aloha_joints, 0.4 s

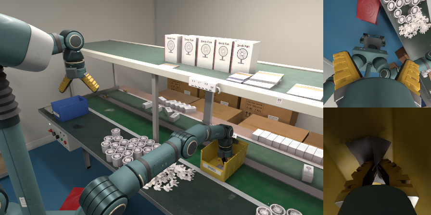R joints 41 66 -18 30 -6 68 1, 529 -702 30, -7 -12 -99, -70 -70 14, 1. L joints -44 17 3 82 -15 96 47, 392 -35 497, 0 0 -100, 0 -100 0, 87. Torso joints 24. Camera -443 -348 796, 91 -1 -40, -1 -100 0
[-0.763, 0.295, 0.058, 1.427, -0.255, 1.678, 0.826, 1.00, 0.707, 1.144, -0.310, 0.528, -0.108, 1.195, 0.026, 0.01, 0.024]

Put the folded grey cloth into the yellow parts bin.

[-0.763, 0.295, 0.058, 1.427, -0.255, 1.678, 0.826, 1.00, 0.704, 1.153, -0.317, 0.527, -0.115, 1.187, 0.034, 0.01, 0.024]
